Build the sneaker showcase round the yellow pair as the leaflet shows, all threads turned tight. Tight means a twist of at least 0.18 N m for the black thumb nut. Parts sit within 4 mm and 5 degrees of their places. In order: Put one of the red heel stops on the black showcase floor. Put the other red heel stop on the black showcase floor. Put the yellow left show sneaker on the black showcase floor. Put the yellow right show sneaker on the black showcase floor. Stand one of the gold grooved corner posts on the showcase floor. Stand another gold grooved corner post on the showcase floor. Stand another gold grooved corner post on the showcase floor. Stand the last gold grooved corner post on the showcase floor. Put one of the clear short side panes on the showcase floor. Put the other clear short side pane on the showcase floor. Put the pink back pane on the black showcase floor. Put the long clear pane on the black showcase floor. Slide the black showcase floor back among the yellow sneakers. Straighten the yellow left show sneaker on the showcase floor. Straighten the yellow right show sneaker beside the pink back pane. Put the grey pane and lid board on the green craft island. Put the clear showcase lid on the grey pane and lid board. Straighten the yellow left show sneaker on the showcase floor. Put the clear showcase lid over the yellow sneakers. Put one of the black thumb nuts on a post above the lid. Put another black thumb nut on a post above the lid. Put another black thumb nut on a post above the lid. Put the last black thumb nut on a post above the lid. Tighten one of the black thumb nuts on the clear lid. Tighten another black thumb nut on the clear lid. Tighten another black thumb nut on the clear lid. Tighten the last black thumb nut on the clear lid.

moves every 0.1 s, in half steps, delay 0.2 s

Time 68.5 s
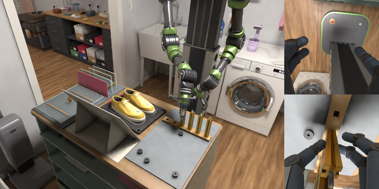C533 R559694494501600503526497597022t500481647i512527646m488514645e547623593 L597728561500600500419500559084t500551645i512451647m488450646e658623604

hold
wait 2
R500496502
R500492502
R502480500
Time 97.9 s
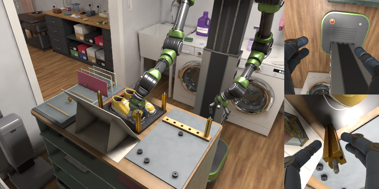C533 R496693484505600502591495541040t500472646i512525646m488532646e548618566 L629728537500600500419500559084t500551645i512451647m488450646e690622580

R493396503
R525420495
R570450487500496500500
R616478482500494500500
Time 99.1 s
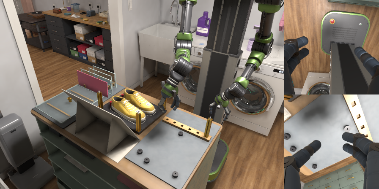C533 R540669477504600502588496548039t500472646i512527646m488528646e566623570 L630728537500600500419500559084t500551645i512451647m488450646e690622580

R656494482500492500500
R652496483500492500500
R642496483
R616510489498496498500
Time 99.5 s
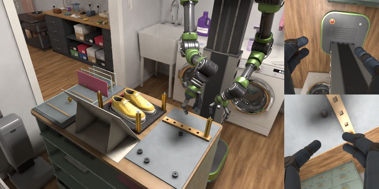C533 R568669474503600502586497551039t500472646i512527646m488528646e575622567 L630728537500600500419500559084t500551645i512451647m488450646e690623580

R585528493498496498500
R541562498
R508588502
R493600505
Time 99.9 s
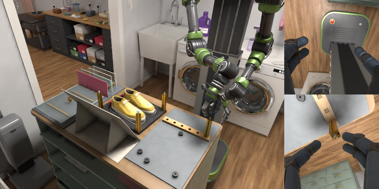C533 R590671471503600502584497554039t500472646i512527646m488528646e583619563 L630728537500600500419500559084t500551645i512451647m488450646e690623580

R493594505
R497574504
R500552502
R500528502
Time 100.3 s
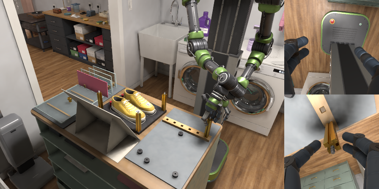C533 R591687471503600502584496554039t500472646i512527646m488528646e584619562 L630728537500600500419500559084t500551645i512451647m488450646e690623580

hold
hold
R499498504
hold
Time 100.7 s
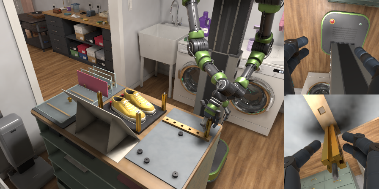C533 R591694470503600502584496554039t500472646i512527646m488528646e584618561 L630728537500600500419500559084t500551645i512451647m488450646e690623580

hold
R501496504500500502500
R501494506
hold
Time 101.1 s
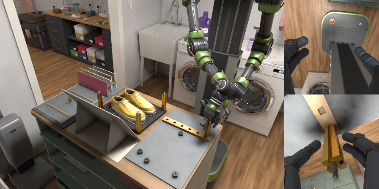C533 R591694471503600502584496554039t500472646i512527646m488528646e584618561 L630728537500600500419500559084t500551645i512451647m488450646e690623580

hold
hold
hold
Rt500510500i500495502
Ri500490498
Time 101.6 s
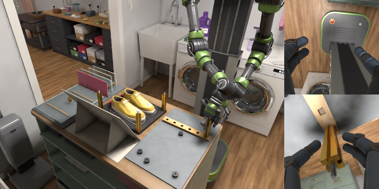C533 R591693471502600502584497554039t500472646i512527646m488528646e584618562 L630728537500600500419500559084t500551645i512451647m488450646e690623580

Rt500509500i500489497
Ri500488496
Ri500491498
Ri500491498
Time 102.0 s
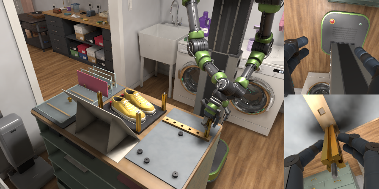C533 R591693471503600502584497554024t500481646i512518645m488528646e584618562 L630728537500600500419500559084t500551645i512451647m488450646e690623580

Rt500503499i500491498
Rt500505498
Rt500507497
Rt500508496i500492497
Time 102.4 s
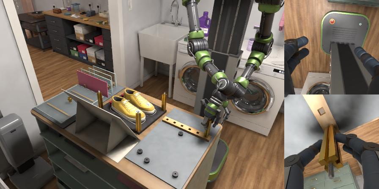C533 R591693471502600502584497554023t500481646i512514645m488528646e584618562 L630728537500600500419500559084t500551645i512451647m488450646e690623580

Rt500509496
hold
hold
R499496504
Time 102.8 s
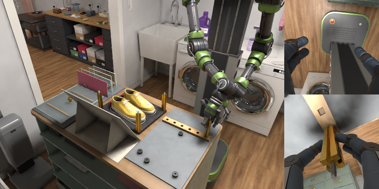C533 R591694471503600502584497554022t500482645i512515645m488528646e584618562 L630728537500600500419500559084t500551645i512451647m488450646e690623580

R500492502
R502480502
R502466500
R494448509500502500500
R478434520500508500500
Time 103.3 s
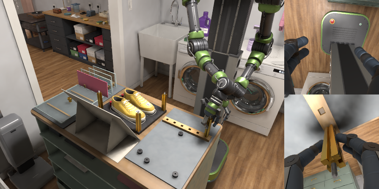C533 R591692471503600502584497554022t500483645i512515645m488528646e584618562 L630728537500600500419500559084t500551645i512451647m488450646e690623580

R445434542500520500500
R414444564500532500500
R392454580502540500500
R384460589502544500500
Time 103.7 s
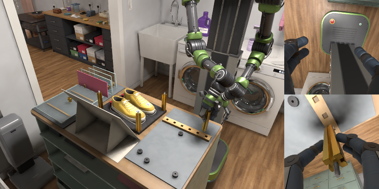C533 R586681475503600501588497548022t500483644i512515645m488528646e582621566 L630728537500600500419500559084t500551645i512451647m488450646e690623580

R382462591502546500500
R382466593500548500500
R382468593500548500500
R383470595500546500500
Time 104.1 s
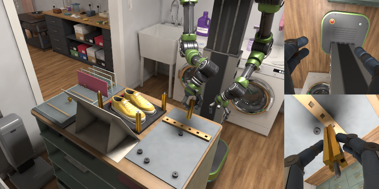C533 R566674490504600501597496523022t500483644i512515645m488528646e575627578 L630728537500600500419500559084t500551645i512451647m488450646e690623580

R385472597502546500500
R386474600502546500500
R387478604502546500500
R391482607502544500500
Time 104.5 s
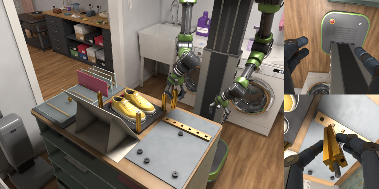C533 R545669507504600499600496494022t500483644i512515645m488528646e570631589 L630728537500600500419500559084t500551645i512451647m488450646e690623580

R394486611502544500500
R399490617502544500500
R403496619502544500500
R406502622502542500500
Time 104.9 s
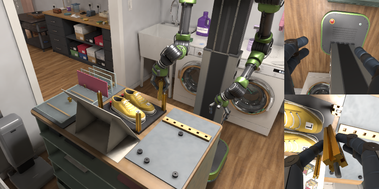C533 R526666526505600498594495468022t500483644i512515645m488528646e568632598 L629728537500600500419500559084t500551645i512451647m488450646e690623580

R406508622502542500500
R407514620502542500500
R403522617502542500500
R400530613502540500500
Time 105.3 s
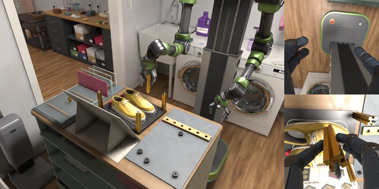C533 R509666547505600497583494444022t500483644i512515645m488528646e568633606 L630728537500600500419500559084t500551645i512451647m488450646e690623580

R397538608500538502500
R396544604500536502500
R394550601500536502500
R397554596502534502500
